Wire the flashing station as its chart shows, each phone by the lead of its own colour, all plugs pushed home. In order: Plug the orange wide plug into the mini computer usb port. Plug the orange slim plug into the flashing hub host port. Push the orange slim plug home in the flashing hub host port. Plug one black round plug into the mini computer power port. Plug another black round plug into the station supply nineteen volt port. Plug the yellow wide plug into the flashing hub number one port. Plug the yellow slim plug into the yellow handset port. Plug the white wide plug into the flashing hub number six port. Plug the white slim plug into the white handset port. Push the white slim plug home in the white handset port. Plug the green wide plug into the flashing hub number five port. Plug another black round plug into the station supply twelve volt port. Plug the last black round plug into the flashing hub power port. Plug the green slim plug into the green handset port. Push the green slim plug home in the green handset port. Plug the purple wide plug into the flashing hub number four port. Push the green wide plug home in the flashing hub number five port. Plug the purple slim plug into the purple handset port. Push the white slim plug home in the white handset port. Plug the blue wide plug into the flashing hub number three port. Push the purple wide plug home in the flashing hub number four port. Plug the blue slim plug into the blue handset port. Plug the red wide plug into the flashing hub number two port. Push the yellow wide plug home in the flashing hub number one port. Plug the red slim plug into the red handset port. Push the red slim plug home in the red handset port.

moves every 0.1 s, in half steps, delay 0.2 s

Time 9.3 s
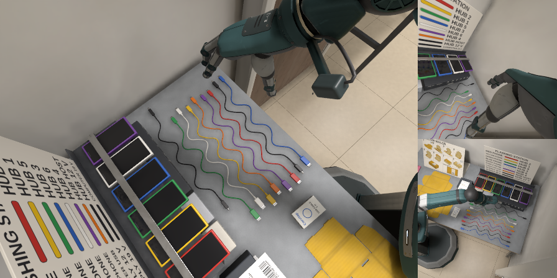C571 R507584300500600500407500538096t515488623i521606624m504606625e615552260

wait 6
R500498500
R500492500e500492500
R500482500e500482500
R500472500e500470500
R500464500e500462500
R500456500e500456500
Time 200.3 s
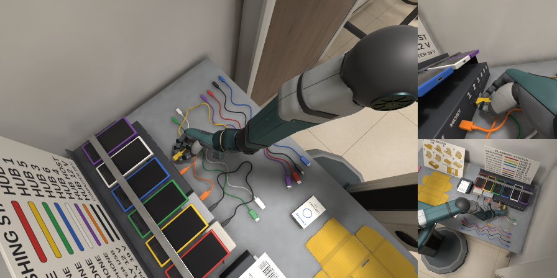C571 R465670289432556452442500581004t516533625i516560625m507545562e551562288

hold
hold
hold
hold
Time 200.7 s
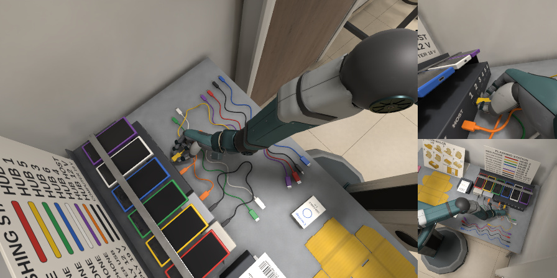C571 R464670288432555451442501581004t516533625i516560625m507545562e551562288

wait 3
R499500498
R498500496
R497502495
Rt501510497i501491497
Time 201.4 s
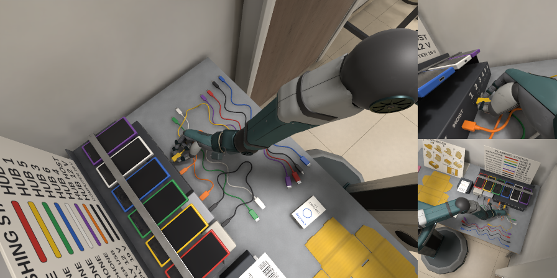C571 R464670288432555451442501581004t516533625i516560625m507545562e551562288

R496500497500500500500t502511496i502489496
Rt502513495i502487495
Rt502514495i502485494
Rt502516495i503484494
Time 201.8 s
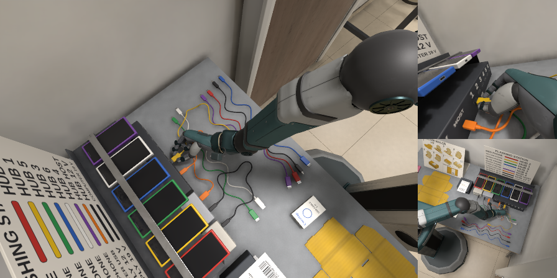C571 R464670288432555451442501581003t516534624i516560625m507545563e551562288

Rt502517495i503483494
Ri503484494
hold
hold
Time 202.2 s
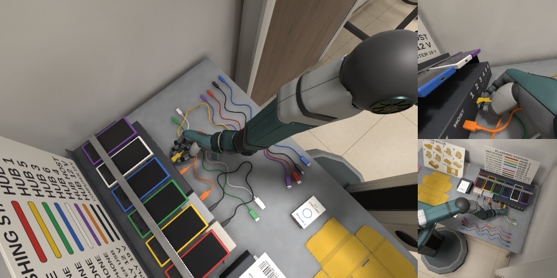C571 R464670288432555451442501581003t515534624i516560625m507545563e551562288

R497500495
R496500493
R496500493500498500500
R494500494
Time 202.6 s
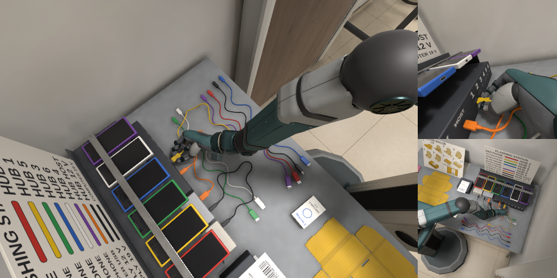C571 R464670287432555451441501581003t515535624i516560625m507545563e551562287

hold
hold
Rt504516494
hold
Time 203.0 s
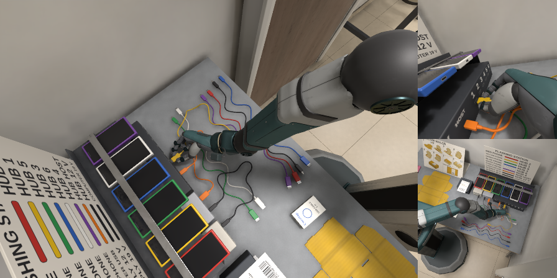C571 R464670287433555451441501581003t515535624i516560625m507545563e551562287

hold
hold
hold
R494502494
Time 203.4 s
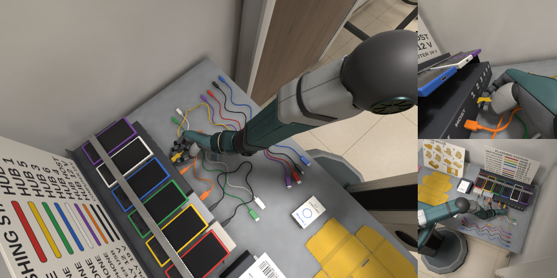C571 R464670287433555451441501581003t515535624i516560625m507545563e551562287

R493502492
R492502490
hold
hold
hold
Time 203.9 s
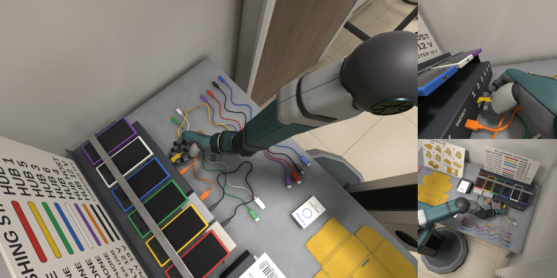C571 R464670286433555450441501581002t515535624i516560625m507545563e551563287

hold
hold
hold
hold
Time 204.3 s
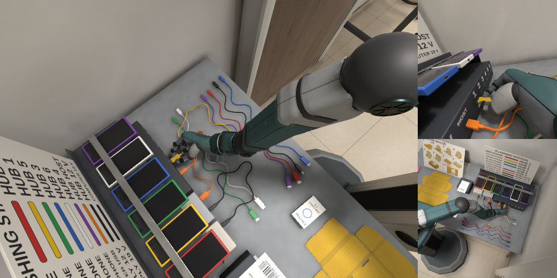C571 R463670286433555450441501581002t515536624i516560625m507545563e550563287

R495500496
hold
hold
R496500497t504515495
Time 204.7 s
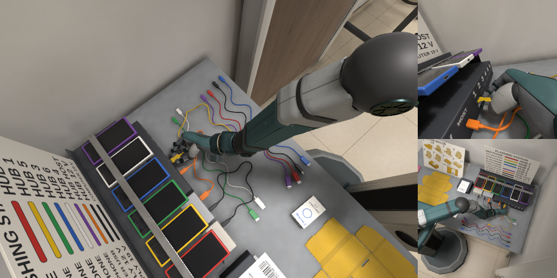C571 R463670286433555450441501581002t516536624i516560625m507545563e550563287

R499500498
hold
R499500498
hold
Rt502511496i502486495
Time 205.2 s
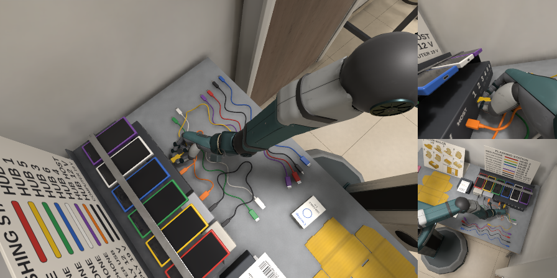C571 R464670286433555450441501581003t517535624i516560625m507545563e550562287

Rt501504499i501495499
Rt500499500i500501500
Rt500498500i500503500
R498500501
R500500500
hold
Ri500499500
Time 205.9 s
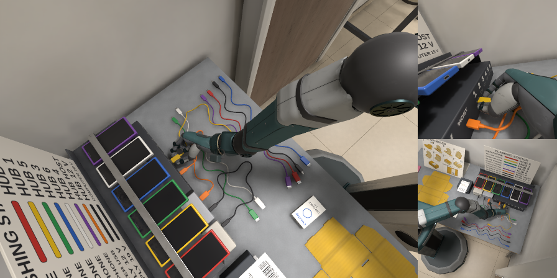C571 R463670286433555450441501581006t516533624i516563625m507545563e550563287

Ri500499500
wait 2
R505498504
R509498509500502500500
R513496511
R512496509500502500500
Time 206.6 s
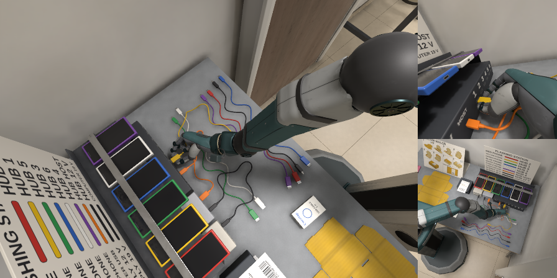C571 R464670286433555450441501581007t516533624i516563625m507545563e550562287

R512498509
R512500509500502500500
Rt500498500m500498503
R502498504t499498500i499500500
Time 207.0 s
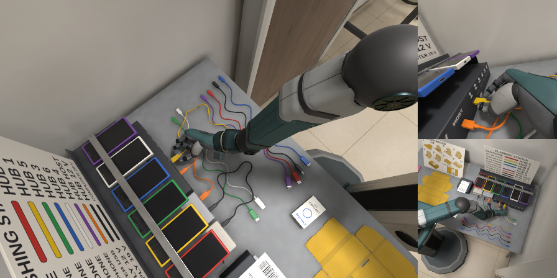C571 R466670288432555451442501581006t517533624i516563625m507545563e551561288

Ri499501500m500499503
Rt499498500m500500507
hold
hold
